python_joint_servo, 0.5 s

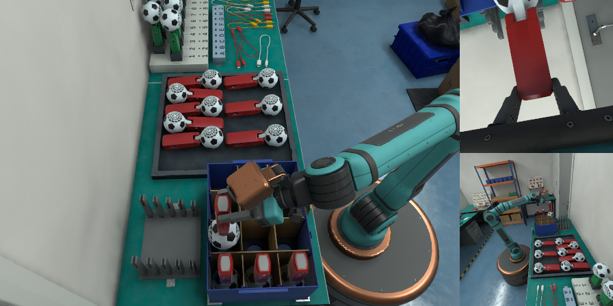R joints -33 -16 104 -45 39 51, 622 246 356, 91 5 -42, -6 100 -1, 48. Base. Camera 596 547 1014, 2 -55 -83, -100 -4 0
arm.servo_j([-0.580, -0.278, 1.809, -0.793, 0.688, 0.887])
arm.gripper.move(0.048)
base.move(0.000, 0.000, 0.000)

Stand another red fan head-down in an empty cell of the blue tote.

arm.servo_j([-0.580, -0.281, 2.033, -1.036, 0.553, 1.185])
arm.gripper.move(0.038)
